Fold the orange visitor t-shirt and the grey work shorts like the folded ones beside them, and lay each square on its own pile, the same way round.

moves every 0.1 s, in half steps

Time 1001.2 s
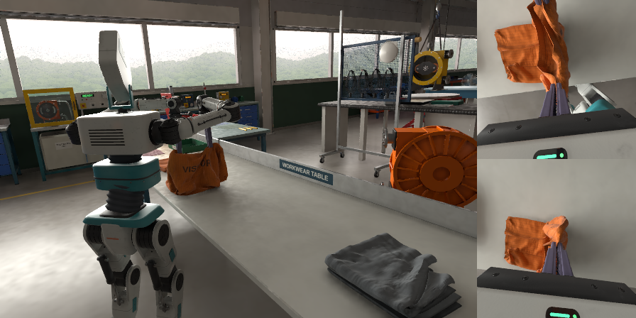C514 R452588683506600503552499414003e486533617 L411589658500600500552500414003e338523675

R491500510502498500500e494492507 L493500504500496500500 B500500490
R489500512502496500500 L490498506500496500500 B500500488
R485500513500496500500 L488498507500496500500 B500500487
R484500515500496500500 L488500507500496500500 B500500486
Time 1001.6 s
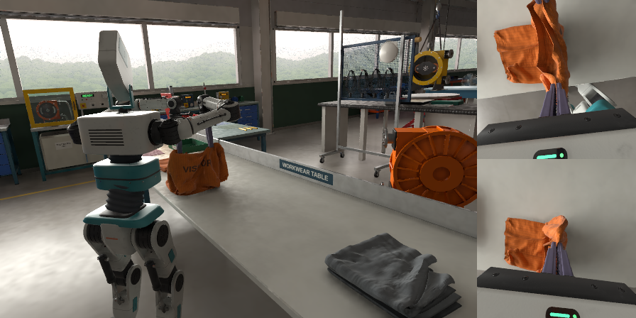C514 R453588682506600504551500414003e486532615 L411588657500600500551500414003e339523677

R482500516500494500500 L488500509500494500500 B500500484
R482500516500494500500 L488500509500494500500 B500500483
R479500518500494500500 L485500511500494500500e485492505 B500500482
R477500521500494500500 L483500512500494500500 B500500481
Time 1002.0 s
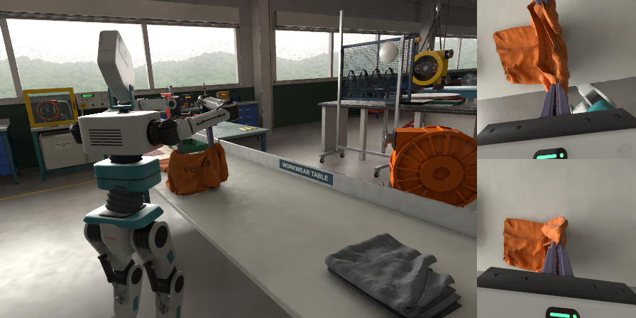C514 R454588681506600503550500414003e485531613 L412589657500600500550500414003e341523680

R476500523500494500500 L481498512500494500500 B500500481
R476500525500492500500 L478500513500494502500 B500500480
R473500527502492500500 L480500514500492502500 B500500479
R471500526502492500500 L480500514500492500500 B500500478
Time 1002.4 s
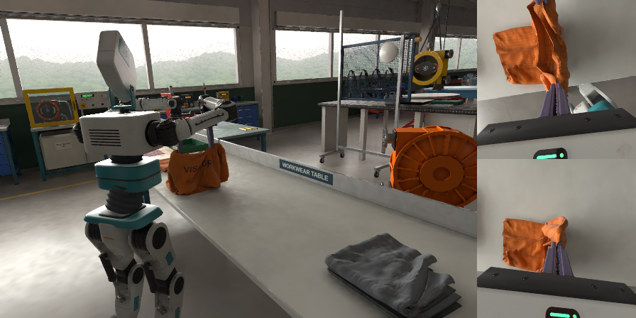C514 R454589680506600503550500413003e483531611 L413588656500600500550500413003e343522683

R471498526500492500500 L478500513500492500500 B500500477
R471498528500492500500 L478500515500492500500 B500500477
R471500528500490500500 L476500517500490502500 B500500477
R468500530500490500500 L476500517500490502500 B500500476
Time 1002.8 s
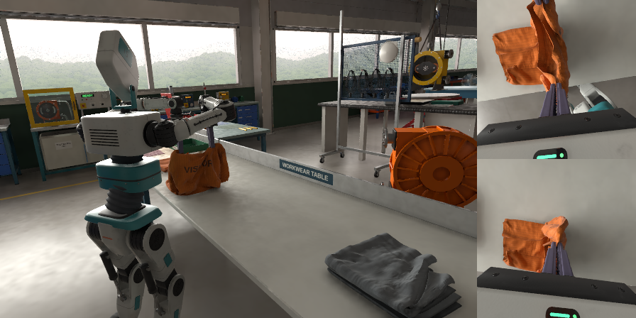C514 R455588680506600503549500413003e480531609 L413588656500600500549500413003e345522686

R468500530500492500500 L476500517500492500500 B500500475
R468500530500492500500 L476500517500492500500 B500500476
R468500532502490499500 L476500517500490500500 B500500476
R468500533502490499500 L476500517500490500500 B500500476
